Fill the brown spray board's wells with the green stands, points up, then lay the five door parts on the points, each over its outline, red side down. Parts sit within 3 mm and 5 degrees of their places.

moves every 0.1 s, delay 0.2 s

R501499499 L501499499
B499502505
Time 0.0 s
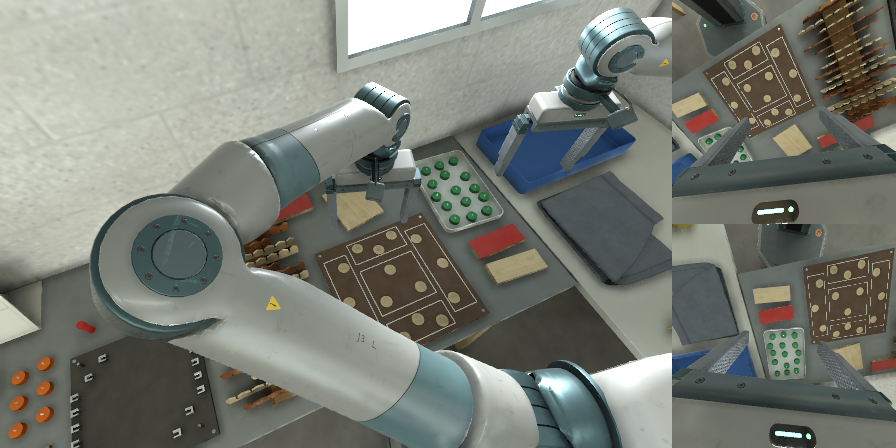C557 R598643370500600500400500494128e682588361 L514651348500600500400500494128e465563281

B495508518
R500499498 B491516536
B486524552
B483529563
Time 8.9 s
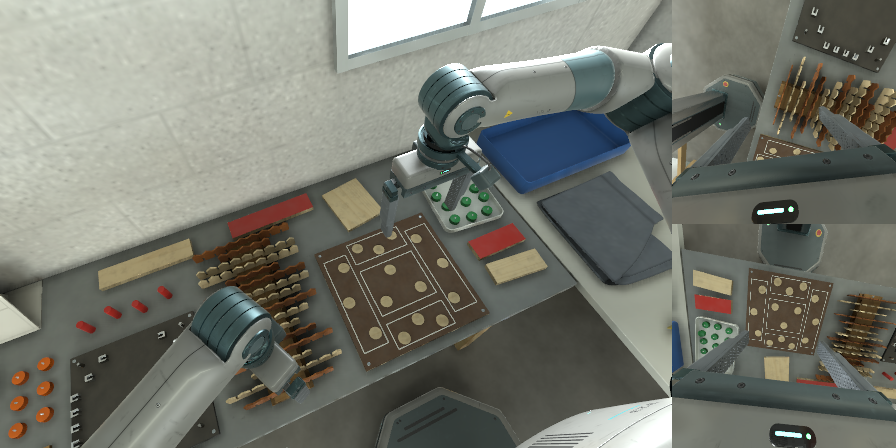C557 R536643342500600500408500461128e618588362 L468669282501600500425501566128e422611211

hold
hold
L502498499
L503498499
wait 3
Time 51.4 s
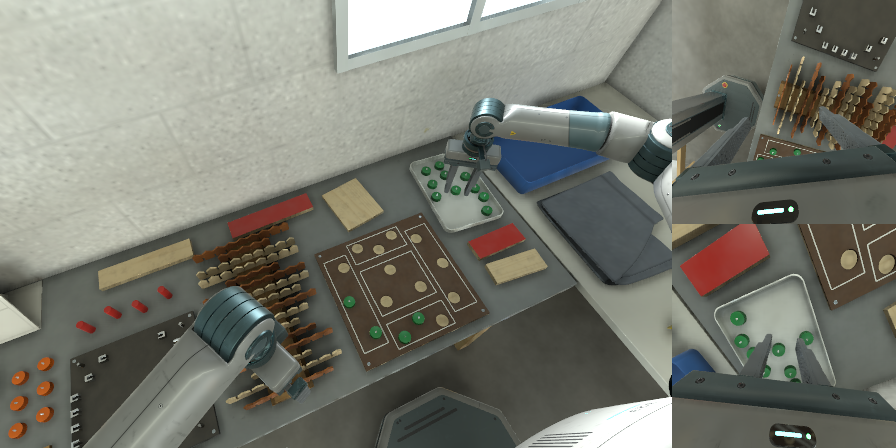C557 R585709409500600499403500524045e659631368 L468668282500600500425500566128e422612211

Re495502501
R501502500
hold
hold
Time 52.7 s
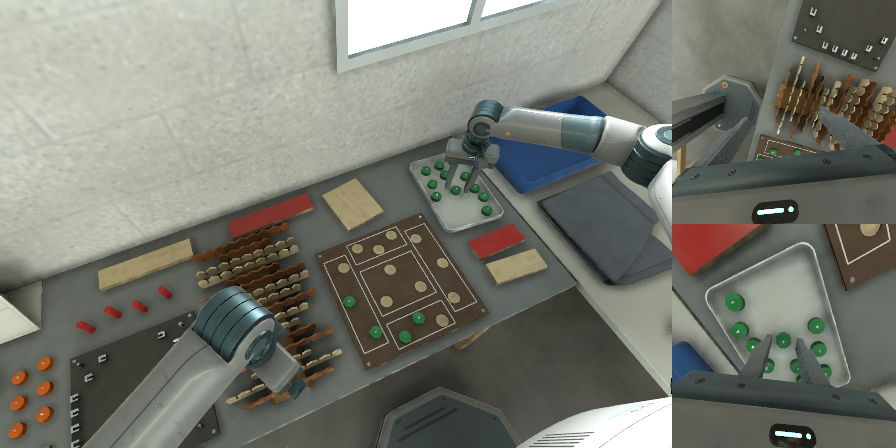C557 R588716415500600500403500525045e658634368 L468668282500600500425500566128e422611211

hold
R501500500500500500473
hold
hold
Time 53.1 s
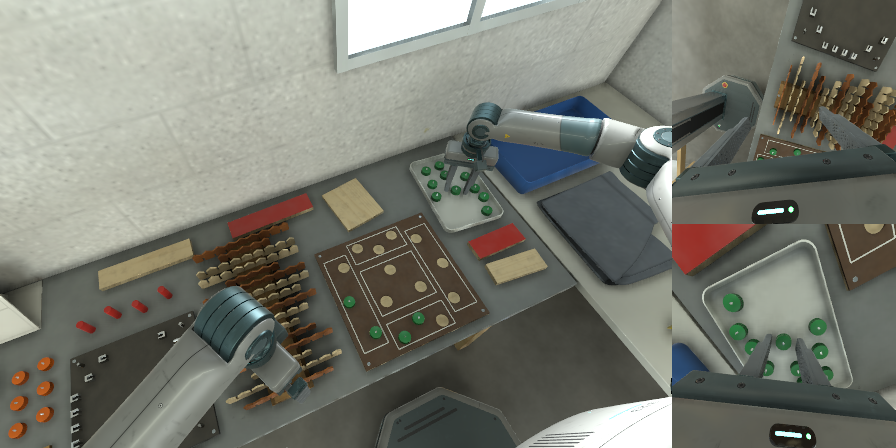C557 R588718415500600500403500525045e658635368 L468668282500600500425500566128e422611211

hold
R501499499
R501494499
R501488499
R498480497
R494475494
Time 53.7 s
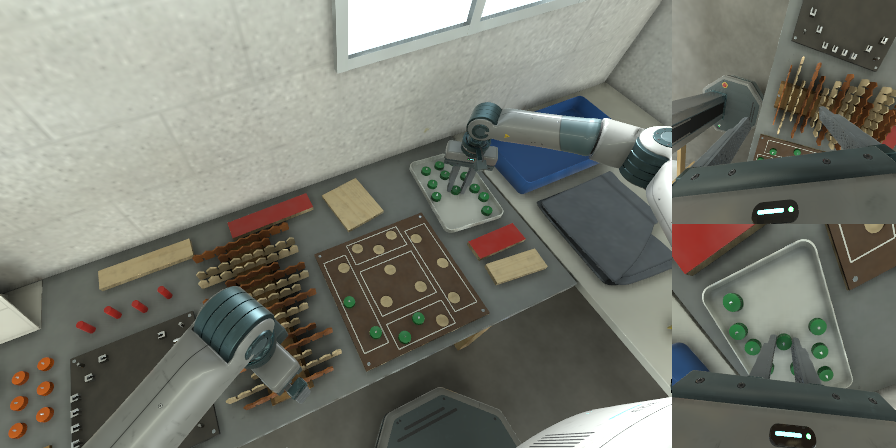C557 R588718415500600500403500525028e658635368 L468668282500600500425500566128e422611211

R481473485500500501500
R468473477
R455480468500500502500
R447487462e469493505
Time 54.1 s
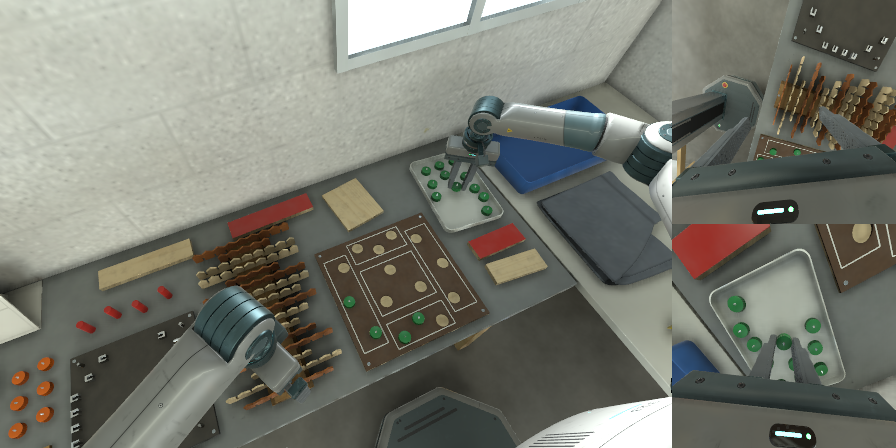C557 R586711414500600500403500525028e658632368 L468668282500600500425500566128e422611211

R443494459500500502500
R440497457500500502500
R440498457500500503500
R440499457
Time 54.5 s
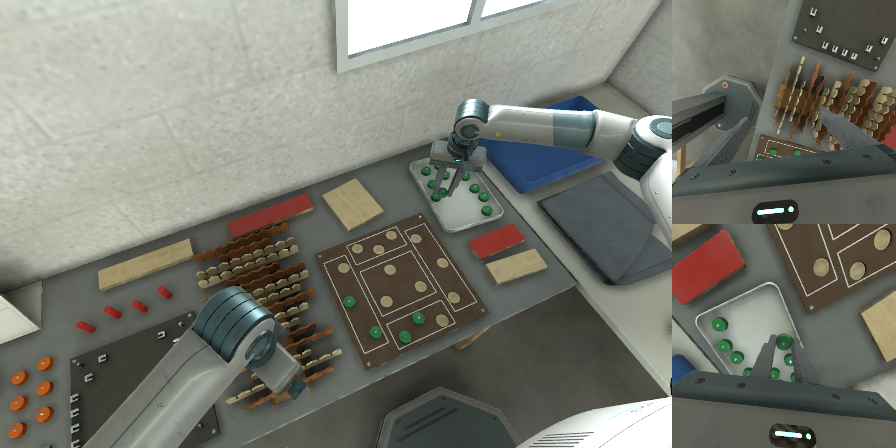C557 R571706403498600501403498525028e650629370 L468669282500600500425500566128e422611211

R440499457501500503500
R440499457
R440499457501500502500
R440499457500500502500
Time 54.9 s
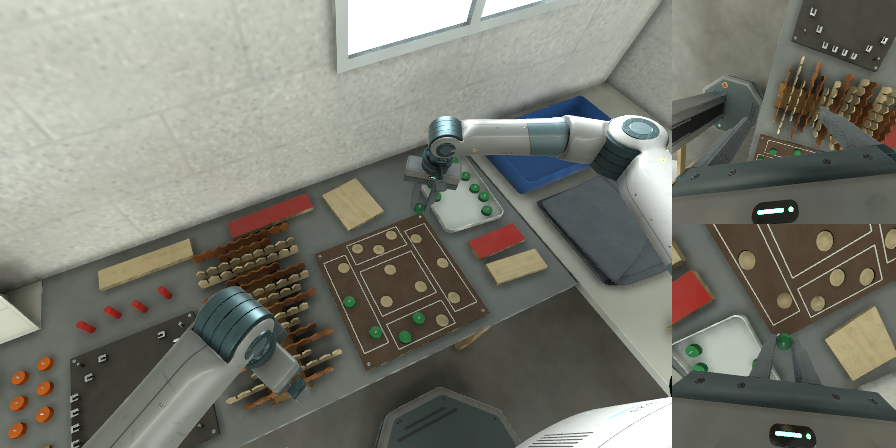C557 R552706390496600501403496526028e638630370 L468668282500600500425500566128e422612211

R440499457500500503500
R440499457
R441499457501500503500
R441499457
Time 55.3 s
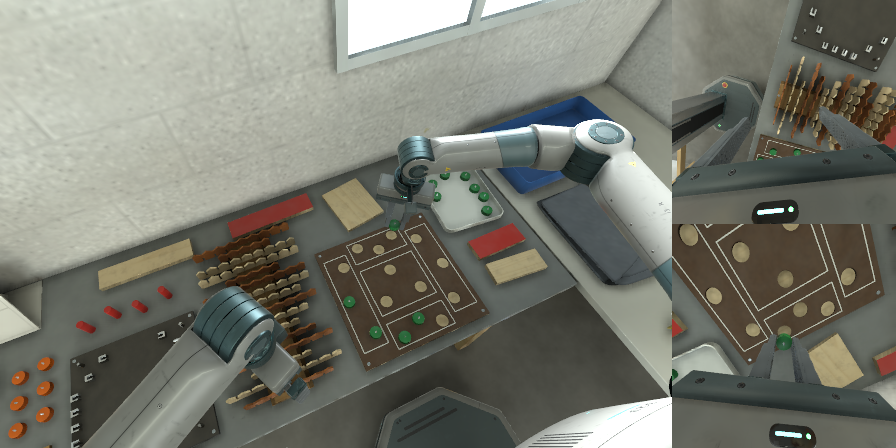C557 R534706377495600501403494526028e622631369 L468669282500600500425500566128e422612211

R441501457501500502500
R443504459501500502500
R451512465501500503500
R463519473
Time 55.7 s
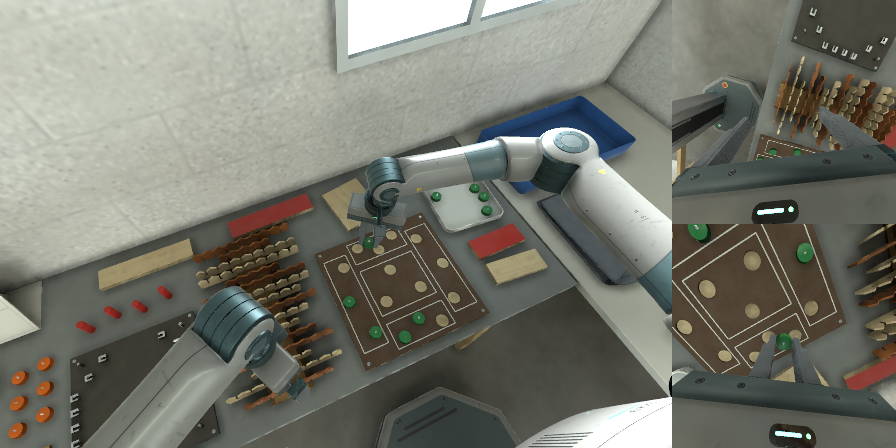C557 R515706364493600502404492525028e605632365 L468668282500600500425500566128e422611211

R477521483
R489518491
R496513496
R500509498
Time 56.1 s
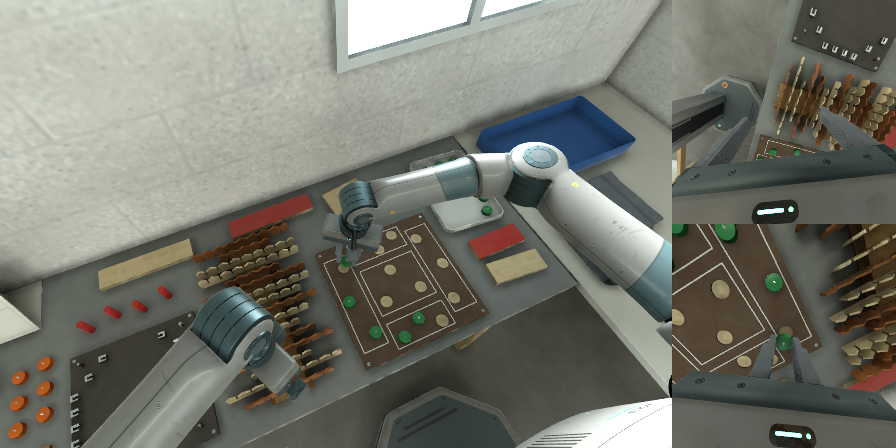C557 R502711354491600503404490525028e593635360 L468669282500600500425500566128e422611211

hold
hold
hold
hold
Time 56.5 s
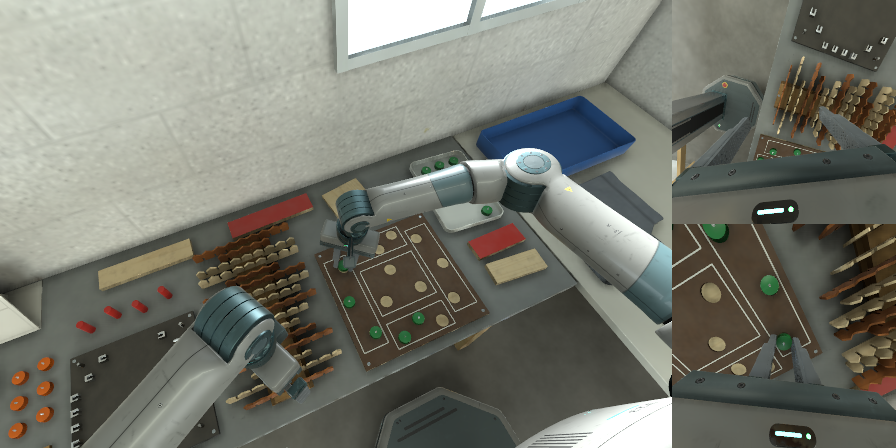C557 R500715353490599503404490525028e591637359 L468668282500600500425500567128e422611211

R501500499
R501501499
R501502499
R501503499
R502503500499500498500
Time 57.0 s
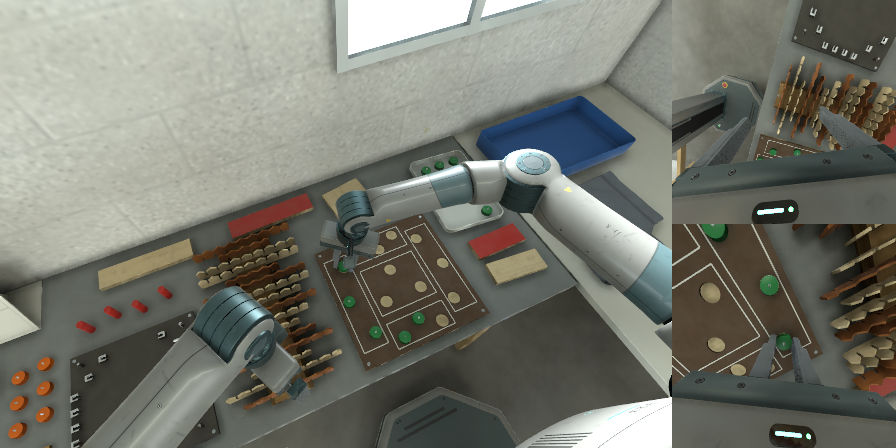C557 R500716353490599503404490525028e591638359 L468668282500600500425500566128e422611211

R502503499499500495500
R502502500498500493500
R501503499498500491500
R501503499498500493500
